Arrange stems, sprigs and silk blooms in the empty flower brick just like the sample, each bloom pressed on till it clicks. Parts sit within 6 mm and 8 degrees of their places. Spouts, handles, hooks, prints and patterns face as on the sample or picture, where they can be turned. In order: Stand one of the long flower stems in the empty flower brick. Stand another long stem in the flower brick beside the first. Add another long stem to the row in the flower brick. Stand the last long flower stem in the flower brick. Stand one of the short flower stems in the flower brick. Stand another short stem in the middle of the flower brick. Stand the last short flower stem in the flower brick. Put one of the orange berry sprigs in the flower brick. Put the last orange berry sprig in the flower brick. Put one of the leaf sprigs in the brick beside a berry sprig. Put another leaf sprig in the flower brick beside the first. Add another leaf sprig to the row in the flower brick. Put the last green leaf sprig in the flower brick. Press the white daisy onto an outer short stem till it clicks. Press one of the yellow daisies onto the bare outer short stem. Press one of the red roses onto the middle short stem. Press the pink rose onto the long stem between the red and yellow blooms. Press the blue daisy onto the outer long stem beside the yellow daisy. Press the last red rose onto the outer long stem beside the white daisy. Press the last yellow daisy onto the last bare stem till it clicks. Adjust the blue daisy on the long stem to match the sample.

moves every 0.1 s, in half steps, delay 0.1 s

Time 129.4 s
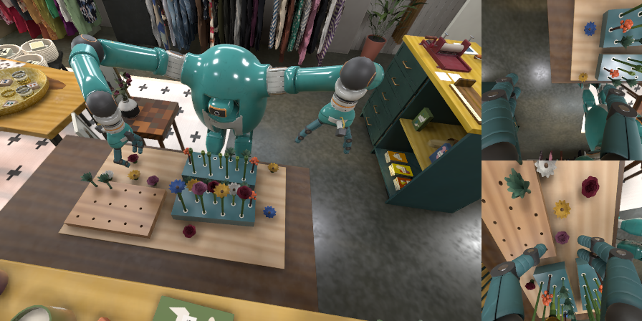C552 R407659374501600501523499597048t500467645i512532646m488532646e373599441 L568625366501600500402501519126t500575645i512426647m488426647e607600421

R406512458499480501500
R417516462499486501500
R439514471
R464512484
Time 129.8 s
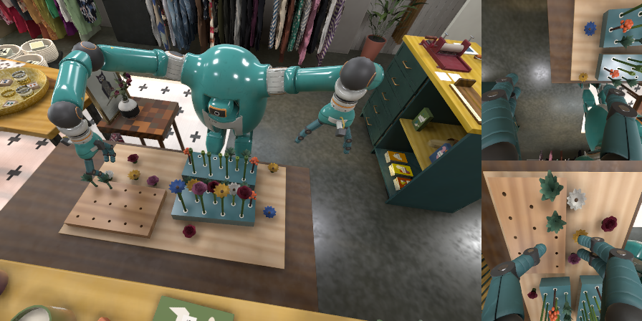C552 R386662365501600500507500600048t500467645i512532646m488532646e373603439 L568625366501600500402501519126t500575645i512426647m488426647e607600421

R486506494497500500500
hold
hold
R500500500
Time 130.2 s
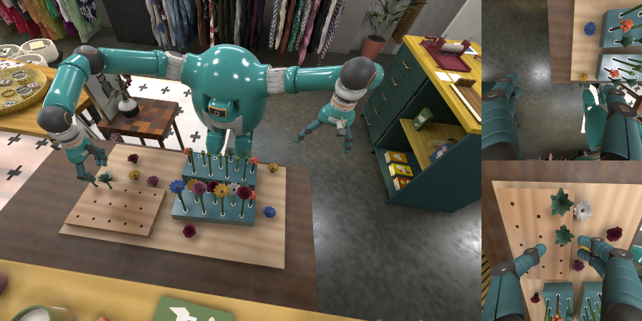C552 R381664363501600499506501600048t500467645i512532646m488532646e373605438 L568625366501600500402501519126t500575645i512426647m488426647e607600421

hold
hold
R500516500501500501500
R500534503
R500548503
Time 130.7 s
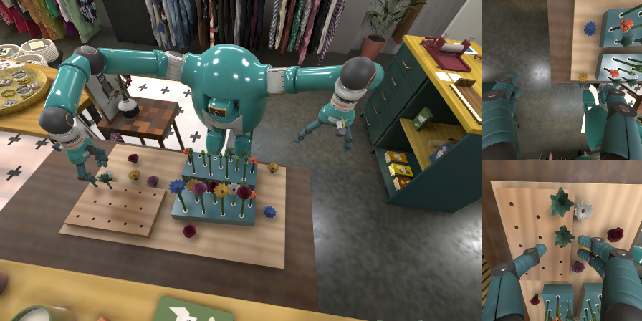C552 R381666363500600500506500600048t500467645i512532646m488532646e372606437 L568625366501600500402501519126t500575645i512426647m488426647e607600421

R499554501t500504500i500496500m500496500
R500546500t500505500i500495500
R500530500t500505500m500496500
R500514500t500505500i500496500m500496500
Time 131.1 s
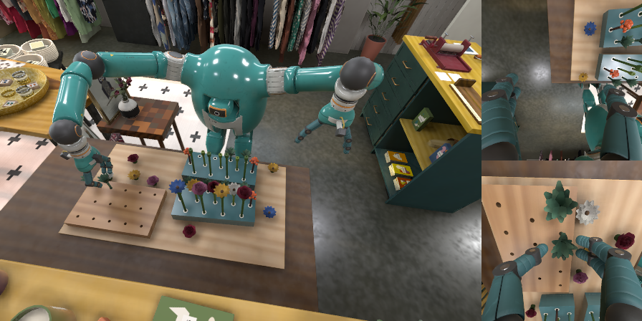C552 R381676363500600500506500600041t500471645i512529646m488529646e371609437 L568625366501600500402501519126t500575645i512426647m488426647e607600421

Rt500505500i500496500m500496500
Rt500505500i500496500m500496500
R500500500t500500501i500496500m500496500
Rt500502499i500499500m500499500
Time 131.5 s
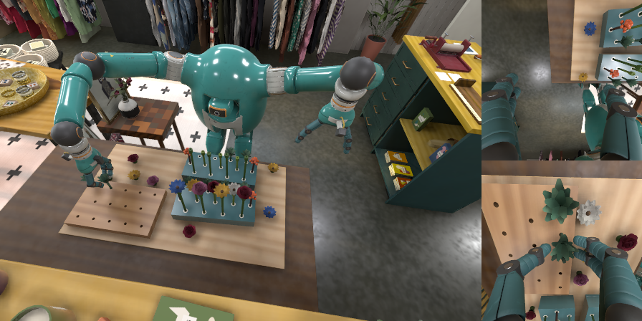C552 R381677363500600500506500600034t500475646i512525647m488526646e371610437 L568625366501600500402501519126t500575645i512426647m488426647e607600421

Rt500506498i500497499m500497499
Rt500510497i500496499m500496499
Ri500495498m500494498
Rt500509498i500494499m500493499
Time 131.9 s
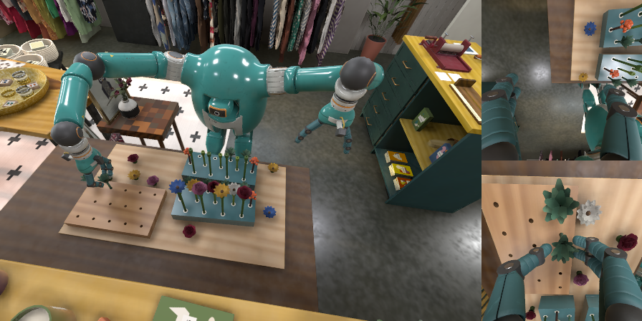C552 R381677363500600500506500600031t500477645i512524646m488525646e371610437 L568625366501600500402501519126t500575645i512426647m488426647e607600421

Ri500493499
R500498500
R500482500m500493498
R503464500
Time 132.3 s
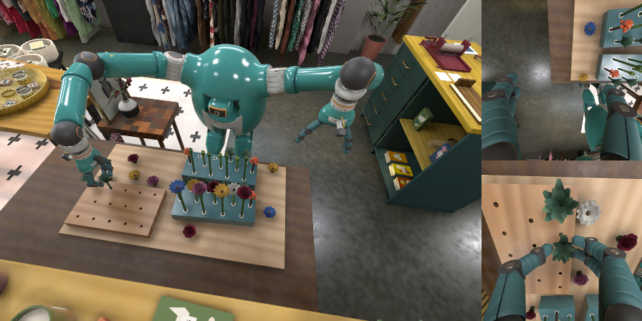C552 R381677363500600500506500600029t500478645i512523647m488524647e371610437 L568625366501600500402501519126t500575645i512426647m488426647e607600421

R507454505
R517454509
R543462526e500470518
R569472543
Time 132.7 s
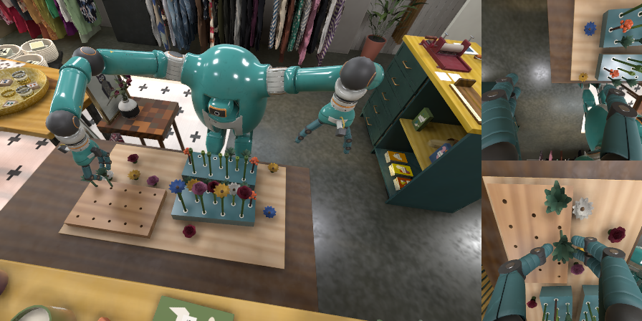C552 R384667365500600499506501600028t500478645i512522646m488524646e371607438 L568625366501600500402501519126t500575645i512426647m488426647e607600421

R584478554
R588478556
R588482556t500508497i500494498m500493498
R588484553
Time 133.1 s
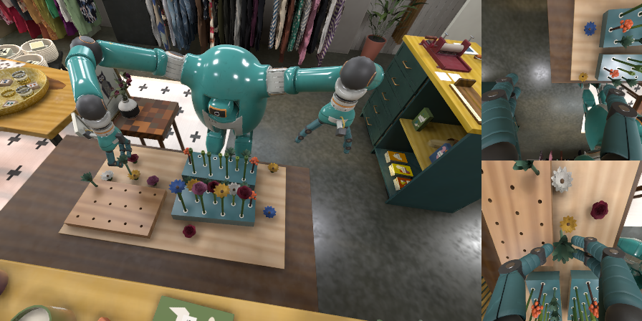C552 R402662376500600499506501600028t500478645i512522646m488524646e370601444 L568625366501600500402501519126t500575645i512426647m488426647e607601420

R588486553
R589486554e516474499
R589486554
R589486554
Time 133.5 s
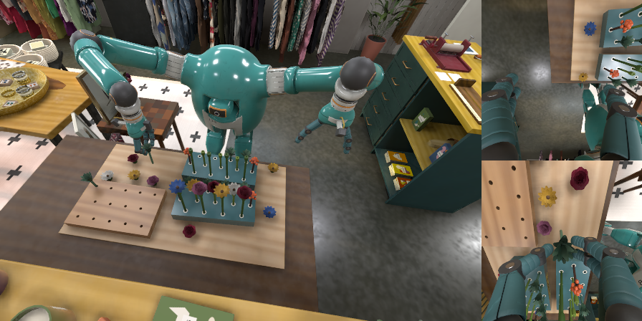C552 R419660387499600499506501600027t500478645i512522646m488523646e372596445 L568625366501600500402501519126t500575645i512426647m488426647e607601420

R589488551
R590486549
R594486545
R596488538e558466469
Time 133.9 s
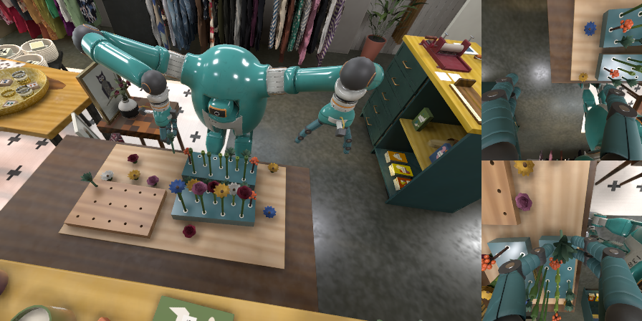C552 R439657398500600499506501600027t500479645i512522646m488523646e378591442 L568625366501600501402501519126t500575645i512426647m488426647e607601421

R599490526e570466464
R601494514e579472459
R602498497
R601500487500502500500
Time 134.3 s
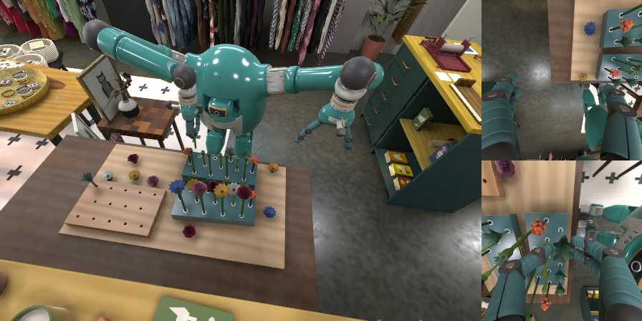C552 R464654405499600499506501600027t500479645i512522646m488523646e393584434 L568625366501600500402501519126t500575645i512426647m488426647e607600421

R592512482
R577520481
R550524487
R522524494
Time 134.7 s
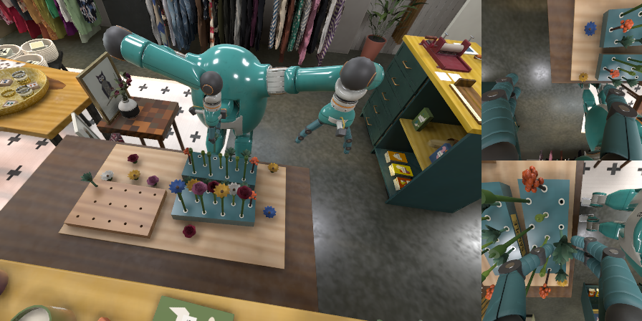C552 R483657401499600500507500600027t500479645i512522646m488523646e412583424 L568625366501600500402501519126t500575645i512426647m488426647e607600421

R506514497
R500504500
hold
hold
R499500499
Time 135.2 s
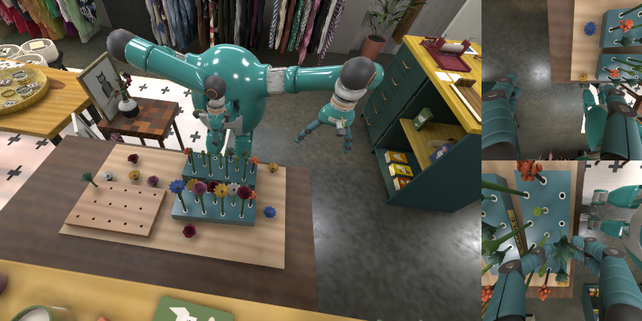C552 R484660401500600499507501600027t500479645i512522646m488523646e415585422 L568625366501600500402501519126t500575645i512426647m488426647e607600421

hold
hold
hold
R489510499504500499500
R480520499507500496500
